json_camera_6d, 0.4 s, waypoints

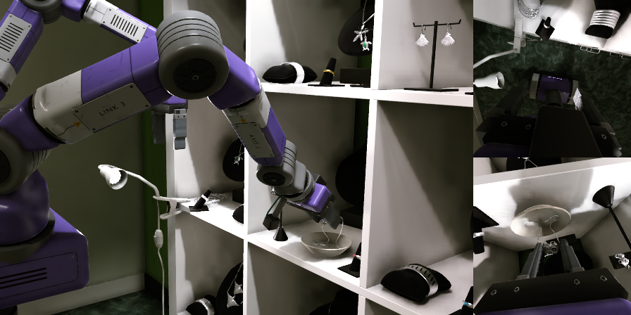R 191 129 1066, 53 53 66, -67 -21 71, 35. L -166 -39 1233, -1 98 18, 58 15 -80, 94. Camera 391, 1 -98 -18
{"right": {"position": [0.191, 0.129, 1.066], "rotation": [-0.520, 0.818, -0.246, -0.673, -0.214, 0.708], "gripper": 0.035}, "left": {"position": [-0.166, -0.039, 1.233], "rotation": [0.814, -0.100, 0.572, 0.580, 0.154, -0.800], "gripper": 0.094}}

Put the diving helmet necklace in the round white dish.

{"right": {"position": [0.192, 0.165, 1.069], "rotation": [-0.544, 0.722, -0.428, -0.717, -0.135, 0.684], "gripper": 0.030}, "left": {"position": [-0.166, -0.040, 1.233], "rotation": [0.814, -0.099, 0.572, 0.581, 0.153, -0.800], "gripper": 0.094}}
